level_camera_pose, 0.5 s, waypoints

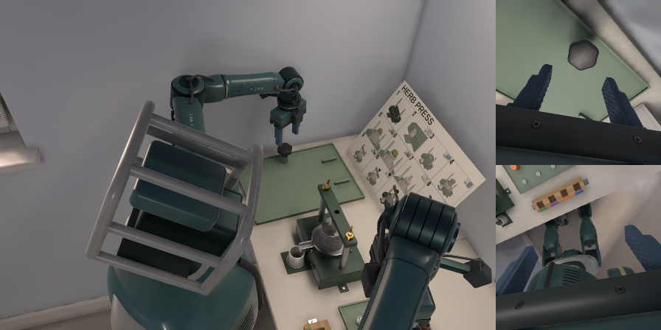R 188 639 315, 0 100 0, 6 0 -100, 110. L 112 1018 1089, 1 100 -1, 72 0 70, 64. Base. Camera 1151, -1 73 69, 100 1 0
R547660329500600500506500400110 L528754522501600499572500570064 B500500500

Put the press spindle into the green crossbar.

L527757525501600500568499573064
